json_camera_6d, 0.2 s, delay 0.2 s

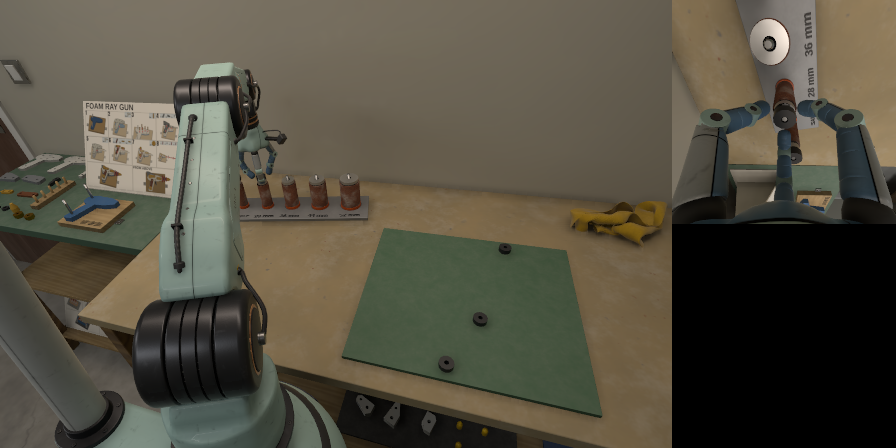R -216 -142 1084, 10 78 62, -72 49 -50, 38, tips 0 -27 146, 23 13 146, -24 14 147. Base. Camera 664, -9 -78 -62
{"arm": {"position": [-0.216, -0.142, 1.084], "rotation": [0.690, 0.398, -0.605, -0.718, 0.486, -0.499], "gripper": 0.038, "thumb": [0.000, -0.027, 0.146], "index": [0.023, 0.013, 0.146], "middle": [-0.024, 0.014, 0.147]}, "base": [0.000, 0.000, 0.000]}

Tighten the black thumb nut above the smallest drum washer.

{"arm": {"position": [-0.216, -0.142, 1.084], "rotation": [0.809, 0.302, -0.505, -0.581, 0.551, -0.600], "gripper": 0.038, "thumb": [0.000, -0.027, 0.146], "index": [0.023, 0.013, 0.146], "middle": [-0.024, 0.014, 0.147]}, "base": [0.000, 0.000, 0.000]}
